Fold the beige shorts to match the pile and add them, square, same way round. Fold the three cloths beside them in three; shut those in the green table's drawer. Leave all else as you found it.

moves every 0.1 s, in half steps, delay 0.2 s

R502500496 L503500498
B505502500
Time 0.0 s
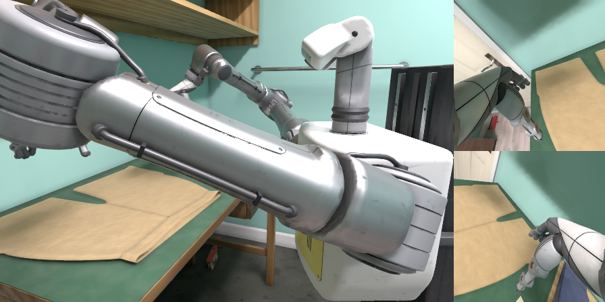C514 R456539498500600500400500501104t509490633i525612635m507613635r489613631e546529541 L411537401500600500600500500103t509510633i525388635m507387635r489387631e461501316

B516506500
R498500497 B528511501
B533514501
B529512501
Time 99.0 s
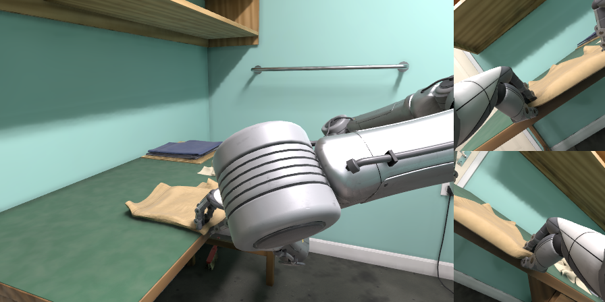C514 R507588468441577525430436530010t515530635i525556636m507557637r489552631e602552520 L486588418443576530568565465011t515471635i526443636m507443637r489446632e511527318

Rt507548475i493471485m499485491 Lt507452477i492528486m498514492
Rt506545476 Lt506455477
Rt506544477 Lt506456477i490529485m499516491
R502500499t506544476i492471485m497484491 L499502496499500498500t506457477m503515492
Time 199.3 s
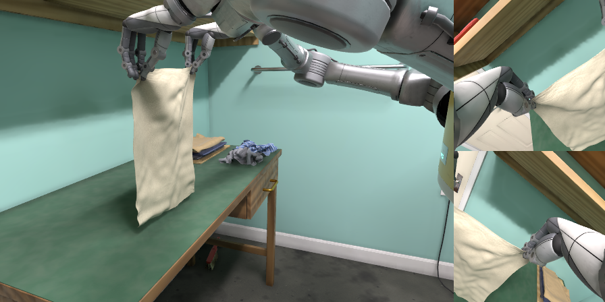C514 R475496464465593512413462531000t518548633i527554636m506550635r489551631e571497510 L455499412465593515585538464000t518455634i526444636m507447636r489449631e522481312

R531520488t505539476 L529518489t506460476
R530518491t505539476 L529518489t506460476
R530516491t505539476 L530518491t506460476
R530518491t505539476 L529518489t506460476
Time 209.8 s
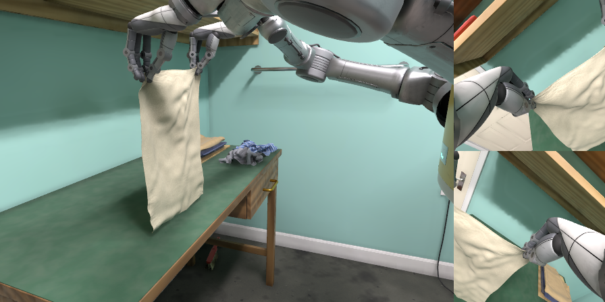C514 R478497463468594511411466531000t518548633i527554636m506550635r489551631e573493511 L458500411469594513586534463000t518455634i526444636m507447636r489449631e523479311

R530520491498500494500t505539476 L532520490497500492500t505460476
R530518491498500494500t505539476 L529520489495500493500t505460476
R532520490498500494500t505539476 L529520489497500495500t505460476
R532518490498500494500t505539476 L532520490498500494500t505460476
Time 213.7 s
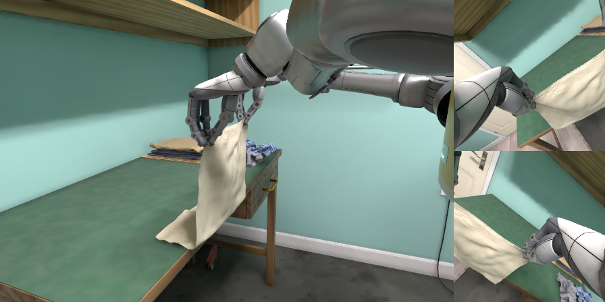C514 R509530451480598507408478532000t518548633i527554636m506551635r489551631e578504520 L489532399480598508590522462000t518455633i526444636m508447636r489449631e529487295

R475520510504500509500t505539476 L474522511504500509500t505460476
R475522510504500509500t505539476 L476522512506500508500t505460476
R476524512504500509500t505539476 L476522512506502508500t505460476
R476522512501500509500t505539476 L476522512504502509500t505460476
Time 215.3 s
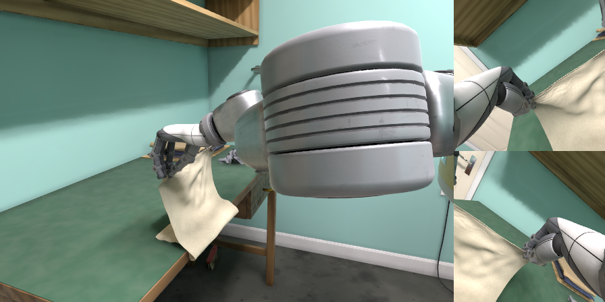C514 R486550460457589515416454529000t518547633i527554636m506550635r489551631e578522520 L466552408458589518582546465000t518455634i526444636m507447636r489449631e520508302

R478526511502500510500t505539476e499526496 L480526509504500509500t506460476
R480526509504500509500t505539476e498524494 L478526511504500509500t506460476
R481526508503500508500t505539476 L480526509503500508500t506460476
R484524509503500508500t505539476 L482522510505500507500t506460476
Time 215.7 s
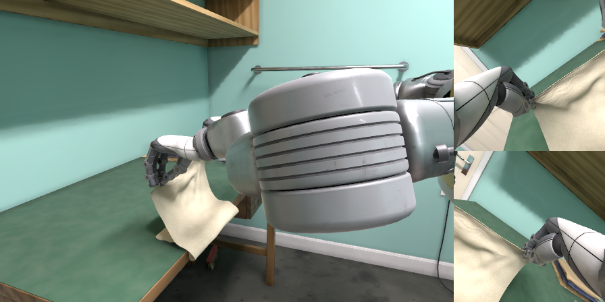C514 R481556462452586517419449528000t518547633i527554636m506550635r489551631e578526519 L460557410452586520579552466000t518455634i526444636m507447636r489449631e519515304

R486520508500500507500t505539476 L487518506503500505500t506460476
R490514507502500506500t505539476 L491514504502500506500t506460476
R495508503501500504500t505539476 L495510503t506460476
Rt505539476 Lt506460476
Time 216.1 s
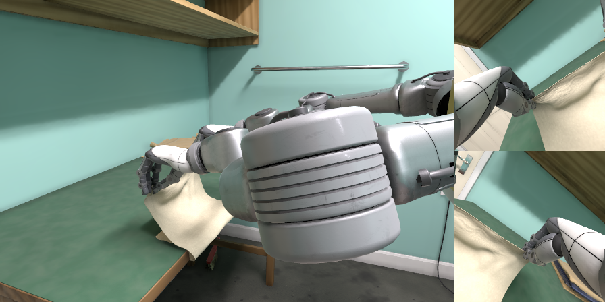C514 R476561464448583519422444528000t518547633i527554636m506550635r489551631e578531518 L456562411449583522576556467000t518455634i526444636m507447636r489449631e518521306

R501500502t505539476 Lt506460476
Rt505539476 Lt506460476
R503498500t505539476 Lt506460476
Rt505539476 Lt506460476
Rt505539476 Lt506460476
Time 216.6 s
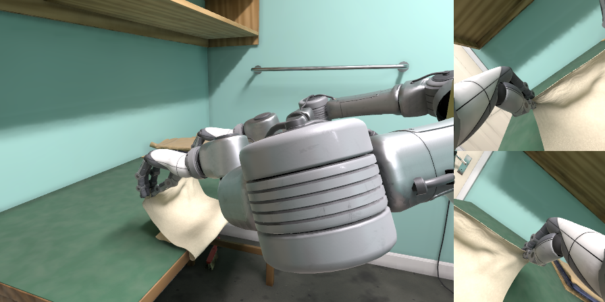C514 R475562464446582519423443527000t518547633i527554636m506550635r489551631e578532518 L455564412447582522575557468000t518455634i526444636m507447636r489449631e518523306

Rt505539476 Lt506460476
R504500499t505539476 L504500499501500502500t506460476
R509506499501498504500t505539476 L509504499502500503500t506460476
R514512495502498506500t505539476 L514510495502500506500t506460476
R520518493503500508500t505539476 L520518493503500508500t506460476e504516495
R524524493503500508500t505539476 L524520493503500508500t506460476e506520491
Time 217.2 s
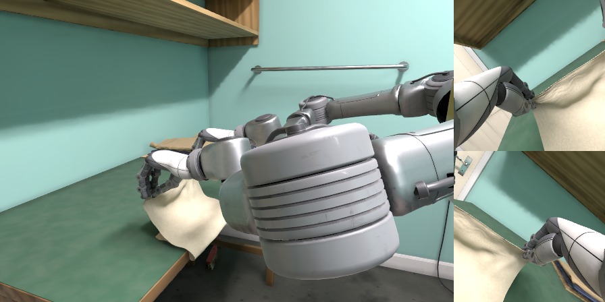C514 R476563464445581519423442527000t518547633i527554636m506550635r489551631e578533518 L456565412446581523575558468000t518455634i526444636m507447636r489449631e518523306

R526526492504500509500t505539476 L525522490503500508500t506460476e507526493
R526522492502500510500t505539476 L524520493503500508500t506460476
R526522492501500509500t505539476 L526522492504500509500t506460476
R526522492503500508500t505539476e506522498 L526520492504500509500t506460476
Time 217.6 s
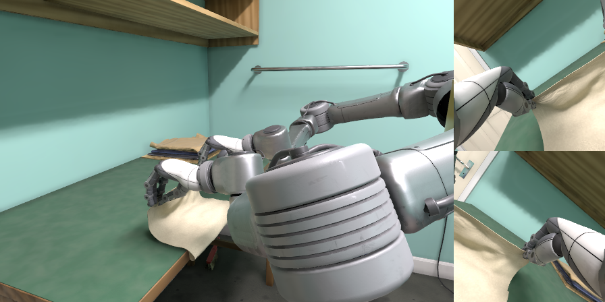C514 R480568462440577521427437525000t518547633i527554636m506550635r489551631e580538518 L460569410442578525571563469000t518455634i526445636m507447636r489449631e520527304

R526522492504500509500t505539476e505522497 L527520490504502509500t506460476
R527520490504500509500t505539476e505522497 L527518490504500509500t506460476
R527520490501500509500t505539476e508524497 L526518489504500509500t506460476
R527520490501500509500t505539476 L527518490503500508500t506460476
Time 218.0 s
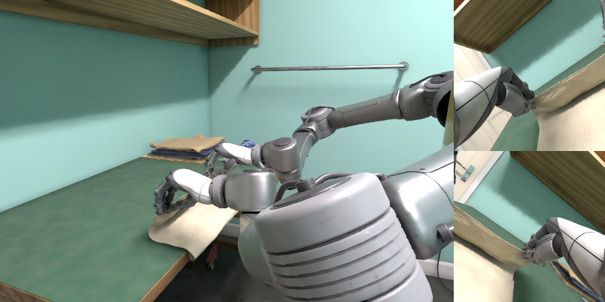C514 R485572460436573522431432524000t518547634i526554636m506550635r489551631e581542518 L465573408437573527567568471000t518455634i526445636m507447636r489449631e522533302

R527520490504500509500t505539476 L527516490503500508500t506460476
R529520489504500509500t505539476 L529516492503500508500t506460476
R529518489503500508500t505539476 L527516490504500509500t506460476
R529516489503500508500t505539476 L527516490504500509500t506460476e508520494
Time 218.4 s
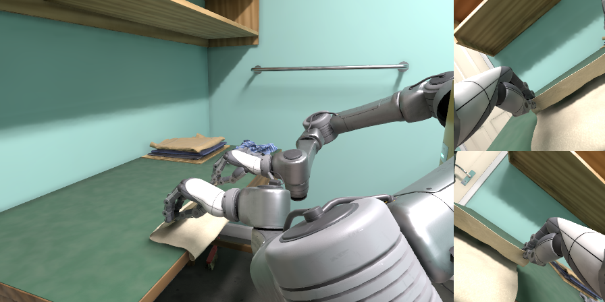C514 R490576458431568524435427522000t518547634i526554636m506550635r489551631e583547517 L470577406433569529563573473000t518455634i526445636m507447636r489449631e524538300

R529516489502500510500t505539476 L529516489504500509500t506460476e507516495
R529516489502500510500t505539476e504516495 L529514489503500508500t506460476
R530518491503500508500t505539476 L529514489503500508500t506460476
R527514490503500508500t505539476 L529512489503500508500t506460476
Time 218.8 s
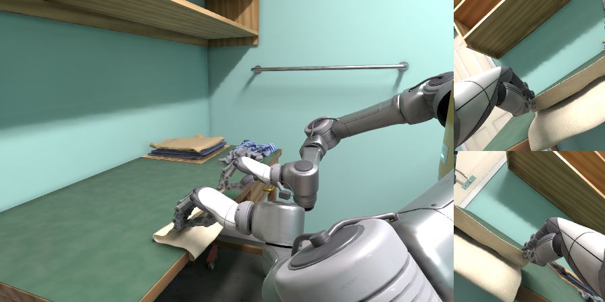C514 R496580456427563525440423521000t518547634i526554636m506550634r489551631e585553517 L475580404429563530558577475000t518455634i526445636m507447636r489449631e526542298

R527512490503500508500t505539476 L526510492503500508500t506460476
R523508491502500506500t505539476 L523508494503500508500t506460476
R518508495501500504500t505539476 L517506496t506460476
R512506496501500504500t505540476 L512504496t506460476
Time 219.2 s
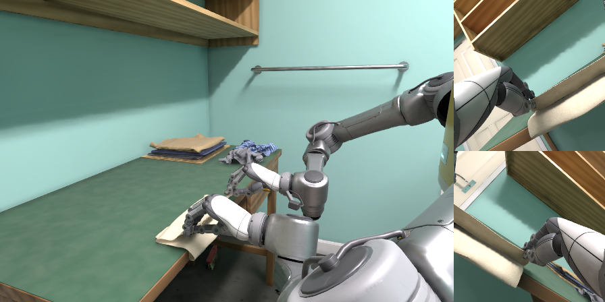C514 R501583454424559526444419519000t518547634i526554636m506550634r489551631e586556516 L480583402426559532554581477000t518455634i526445636m507447636r489449631e528546297

Rt505540476 L506500498501502502500t506460476
R503498500t505540476 L504498499t506460476
Rt505540476 Lt506460476
Rt505540476 Lt506460476
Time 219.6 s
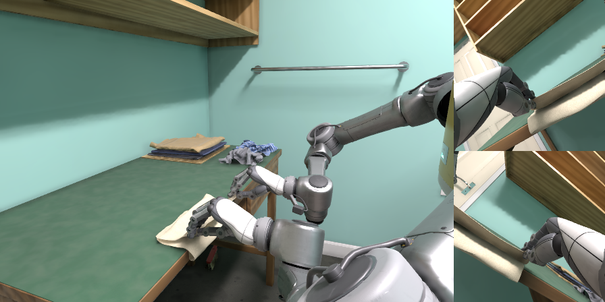C514 R503584453422557527446418519000t518547634i526554636m506550634r489551631e587559515 L482584401425557533553582477000t518455634i526445636m507447636r489449631e529548296

Rt505540476 Lt506460476
Rt505540476 Lt506460476
R503500500t505540476 Lt506460476
R503502500t505540476 L503500500t506460476
R503504500t505540476 L503504500t506460476
R503506500t505540476 L504506499t506460476
R504506499t505540476 L504506499t506460476
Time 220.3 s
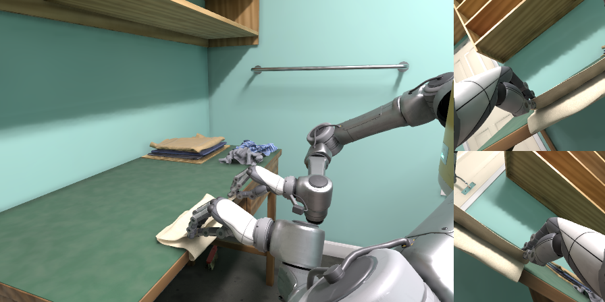C514 R503584453423557527446418519000t518547634i526554636m506550634r489551631e587559515 L482584401425557533553582477000t518455634i526445636m507447636r489449631e529548296

R504506499t505540476 L504506499t506460476
R504504499t505540476 L504504499t506460476
R503504500t505540476 L504504499t506460476
Rt505540476 Lt506460476
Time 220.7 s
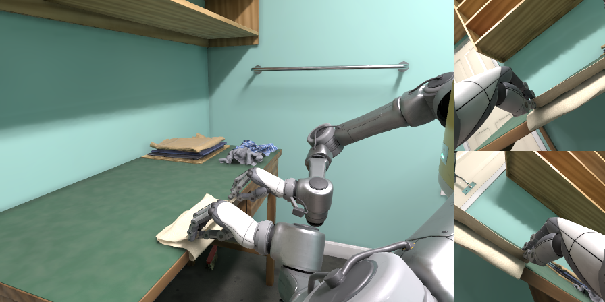C514 R503586453423557527446418519000t518547634i526554636m506550634r489551631e587560515 L482585401425557533553582477000t518455634i526445636m507447636r489449631e530549296

Rt505540476 Lt506460476
Rt505540476 Lt506460476
Rt505540476 Lt506460476
Rt505540476 Lt506460476
Rt504535480i492478489m500492495r500503501 L501496502t505464480i494522489m498511493r500497500
R501494502t501514492i497496497m501507500r500512501 L500494503t501485493i498504497m499497498r500488501
R500492503t497487500i499515500m501521501r500518501 L500492503t497512500i500485501m499483500r500475502
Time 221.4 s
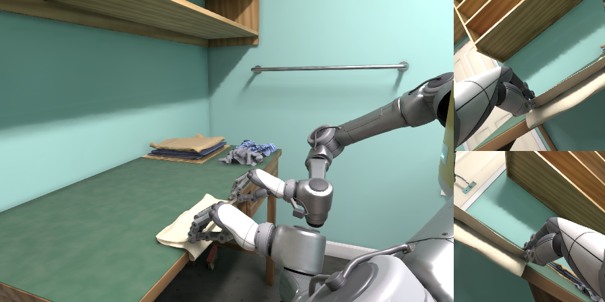C514 R503586453423557527446418519000t518547634i526554636m506550634r489551631e588560515 L483586401425557533553582477000t518455634i526445636m507447636r489449631e530550296

R500492503t496475501i499521500m500524502r500519500e493490500 L500492503t496522501i500479501m499479501r500482500
R498494501t495472502i499522499m499519500r500511499 L498492501t496526502i499478499m500482500r500491498
R498492501t497484501i499513500m500511500r500510499 L498492501t498515501i499489499m500489500r500494499
R497492502t499496500i499504500m500505500 L498492501t499504500i499497499
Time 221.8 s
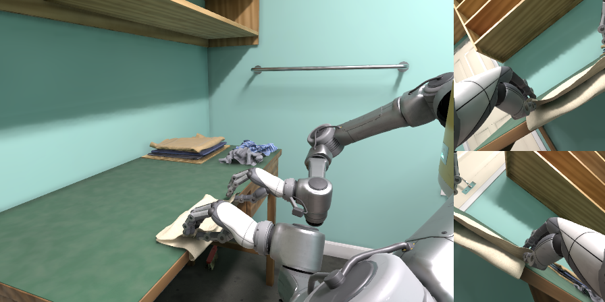C514 R503585453422557527446418519013t517538633i526566636m507567635r489568632e587559515 L482585401425557533553582477014t516463633i526432637m506433636r489428633e530549296

R500492503t500502500 L500492503t500499500i500501500m500498500
R500492503 L498492504
R498492501i500499500 L498492504i500501500
R498494501 Le495494506
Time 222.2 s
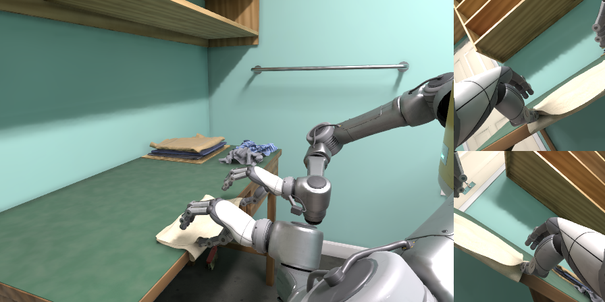C514 R502584454422557527446418519039t514523634i525578636m507578635r489578631e587558515 L481584401425557533553582477039t514477634i525422636m506422636r489423632e529549296

hold
L503496500
hold
hold
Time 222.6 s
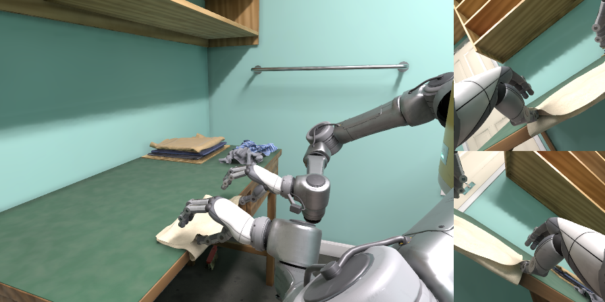C514 R501583454422557527446418519038t514524634i525578636m507578636r489578631e586557515 L481583402425557533553582477038t514476634i525422636m506422635r489422632e529548297

hold
R515498497 L514498495
R526498492 L525498490
R541498486 L540498484
R545494483500502497500e503508498 L546494485499500498500e508500487
R535478487496502488500e497492502 L535478487495498489500e501480487
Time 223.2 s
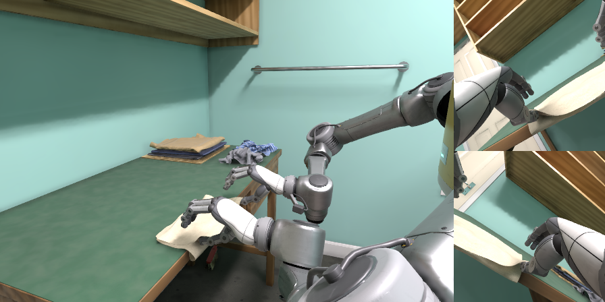C514 R504583453422557526446418519038t514524634i525577636m507578636r489578631e587558515 L483583401425557533553582477038t514476634i525423636m506422635r489422632e530548296

R519458492493500480500e491476509 L518456495492498481500e492458489
R509444499492500479500e491468511 L509444499489500478500
R503440500492500479500e488464511 L504440499489500478500
R497438502490500475500e485458510 L497438502488500476500
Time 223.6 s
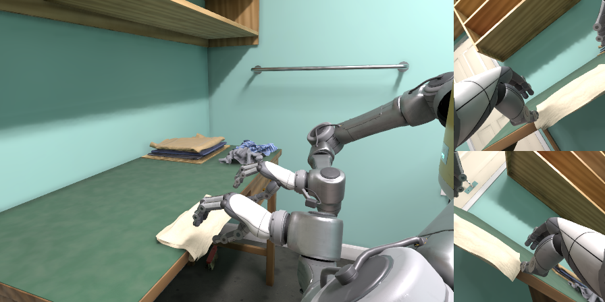C514 R510580450427564526440423521037t514524634i525577636m507578636r489578631e587557516 L490579398429563531558577476038t514476634i525423636m506422635r489422632e530544293

R489440505490500473500e484454512 L487440506487500475500
R480444509490500473500e483452507 L479442512487500475500
R472448512490500473500e484450509 L473446514489500474500
R465452517492500474500e486450508 L467452516489500474500
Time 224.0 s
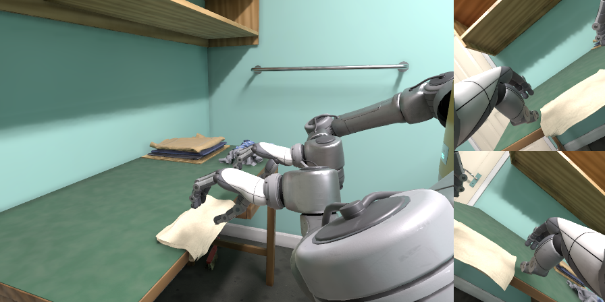C514 R510568451440577521427436525037t514524634i525577636m507578636r489578631e584549518 L489568398441577525571564470038t514476634i525423636m506422635r489422632e527531291

R461456518491500477500e486452505 L463456517488500476500
R463464517492500481500e488460501 L463464517491500480500
R467470516493500483500e490468500 L466470514494500485500
R475478513496500488500e493476500 L472478512495500489500
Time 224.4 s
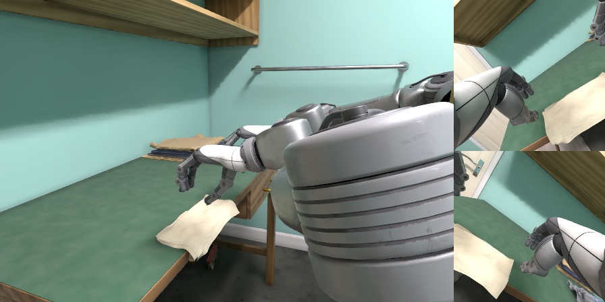C514 R503560453455588516417453529037t514524634i525577636m507578636r489578631e581539519 L483559401456588519581547465038t514476634i525423636m506422635r489422632e524517294

R481484508497500492500e494484499 L482484510496500491500
R492490506498500497500e497490500 L492490506
hold
R503498500
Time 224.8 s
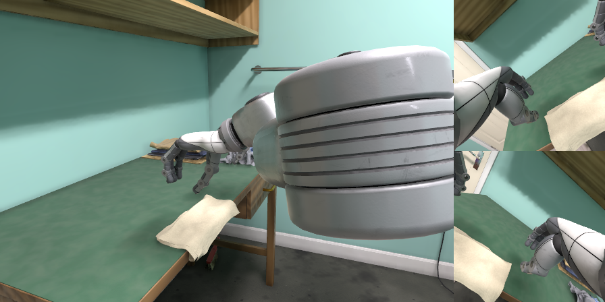C514 R497555455464593513413462530037t514524634i525577636m507578636r489578631e579533519 L477555403465593515585538463038t514476634i525423636m506422635r489422632e522511297

hold
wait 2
R501500502
hold
hold
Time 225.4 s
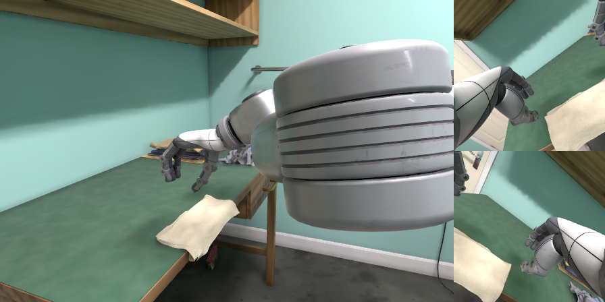C514 R497555456465593512412463531037t514524634i525577636m507578636r489578631e579533519 L476555404466593515585537463038t514476634i525423636m506422635r489422632e522510297

hold
B500498500
B500491500
B500481500
B500470500
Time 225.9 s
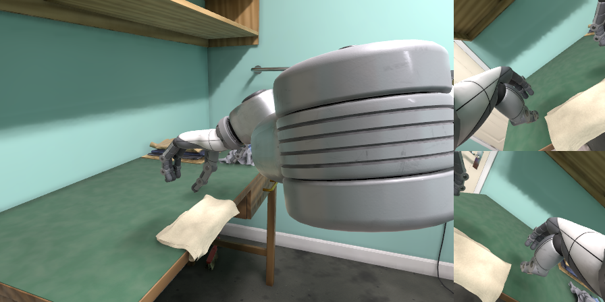C514 R497555456465593512412463531037t514524634i525577636m507578636r489578631e579533519 L476555404466593515585537463038t514476634i525423636m506422635r489422632e522510298

B500460500
B500451500
B500444500
B501438499
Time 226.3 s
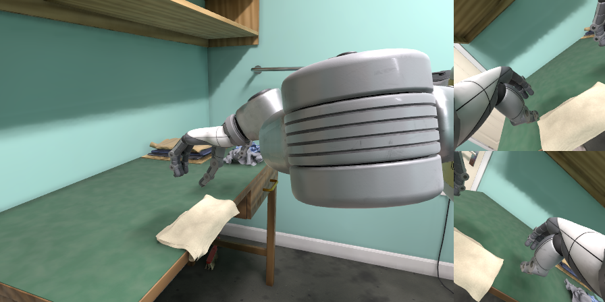C514 R501555466465593512412463531037t514524634i525577636m507578636r489578631e584533530 L481555414466593515585537463038t514476634i525423636m506422635r489422632e526510308

B501433499
L501498502 B500429499
B500427500
B500428500
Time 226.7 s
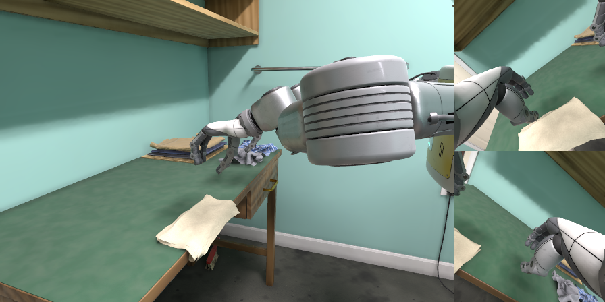C514 R510555489465593512413463531037t514524634i525577636m507578636r489578631e592533553 L489555437466593515585537463038t514476634i525423636m506422635r489422632e535510331

R502498499 B501429500
B500432499
B500437499
B500443499
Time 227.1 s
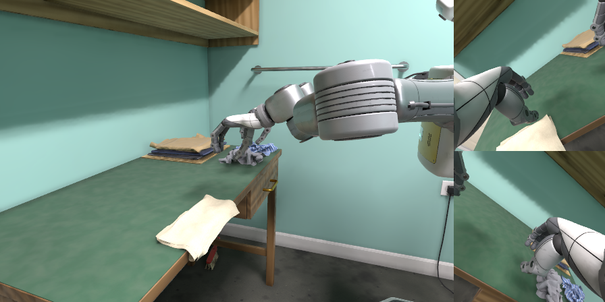C514 R521555517465593512413463531037t514524634i525577636m507578636r489578631e603533580 L500555465466593515585537463038t514476634i525423636m506422635r489422632e546510359

B501450500
B500459500
B500469500
B500479500
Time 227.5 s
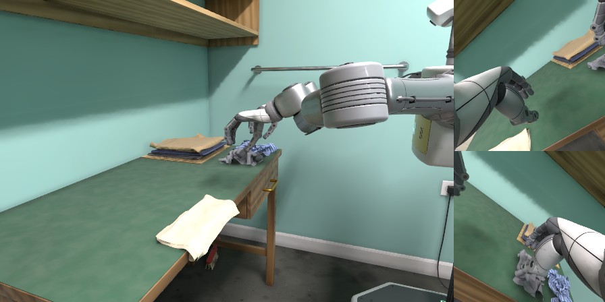C514 R530555540465593512413463531037t514524634i525577636m507578636r489578631e612533602 L509555488466593515585537463038t514476634i525423636m506422635r489422632e554510381

B500489500
hold
hold
hold
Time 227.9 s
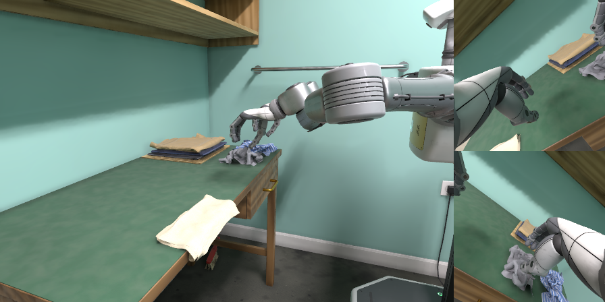C514 R533555549465593512413463531037t514524634i525577636m507578636r489578631e616533611 L513555497466593515585537463038t514476634i525423636m506422635r489422632e558510390

hold
hold
R508500519 L507500517
R513502535499500498500 L513502535499500498500
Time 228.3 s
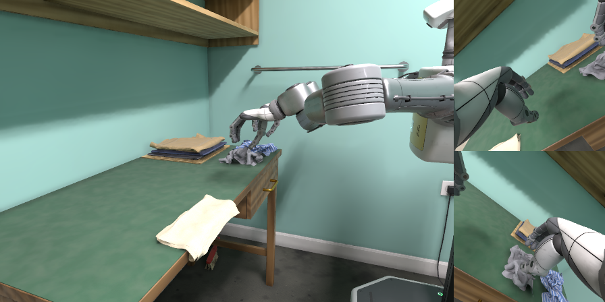C514 R533555548465593512413463531037t514524634i525577636m507578636r489578631e616533611 L512555496466593515585537463038t514476634i525423636m506422635r489422632e558510390

R519506558498500497500 L519506555498500497500
R522508570498500494500 L524506569497500495500
R526508575498500494500e557490550 L525508573497500495500e468508579
R526508575498500494500 L525508573498500494500e472506578
